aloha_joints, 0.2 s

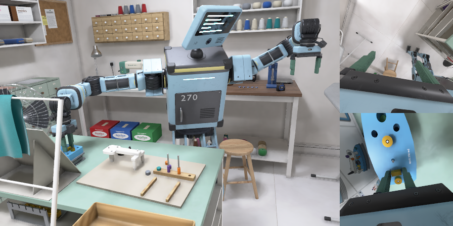R joints 84 87 -65 79 89 -87 106, 393 -661 960, 1 0 -100, -91 42 -1, 32. L joints 39 112 9 107 120 -108 20, 315 485 1226, 0 0 -100, 0 -100 0, 110. Torso joints 452. Base. Camera 1521 -241 1460, -95 5 -31, 7 100 -5
[0.684, 1.963, 0.150, 1.865, 2.093, -1.888, 0.349, 1.00, 1.471, 1.524, -1.140, 1.372, 1.555, -1.521, 1.843, 0.29, 0.452, 0.000, 0.000, 0.000]

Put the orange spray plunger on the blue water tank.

[0.684, 1.962, 0.150, 1.865, 2.093, -1.888, 0.348, 1.00, 1.500, 1.522, -1.108, 1.388, 1.543, -1.581, 1.859, 0.36, 0.452, 0.000, 0.000, 0.000]
